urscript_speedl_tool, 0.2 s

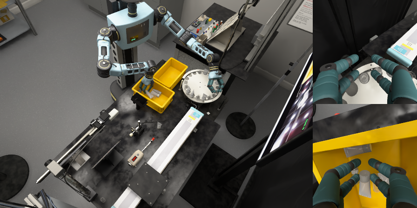R -15 1255 905, -18 97 -17, 69 24 68, 13, tips 18 -15 131, 19 14 131, -19 18 132, -19 -18 132. L 475 1143 835, 15 56 -81, -99 2 -17, 24, tips 19 20 131, 19 -20 131, -19 -20 131, -19 21 131. Base. Camera 2110, 5 85 53, 100 -5 0

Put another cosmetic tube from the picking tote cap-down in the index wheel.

speedl(in_tool([0.002, -0.028, -0.115, 0.00, 0.00, 0.00]), a=5) # right
rq_move(222) # right
set_thumb([0.000, 0.000, 0.000]) # right
set_index([0.000, 0.000, 0.000]) # right
set_middle([0.000, 0.000, 0.000]) # right
set_ring([0.000, 0.006, -0.001]) # right
speedl(in_tool([0.093, 0.000, -0.065, 0.00, 0.00, 0.00]), a=5) # left
rq_move(201) # left
set_thumb([0.000, 0.000, 0.000]) # left
set_index([0.000, 0.000, 0.000]) # left
set_middle([0.000, 0.000, 0.000]) # left
set_ring([0.000, 0.000, 0.000]) # left
set_base([0.000, 0.000, 0.00])
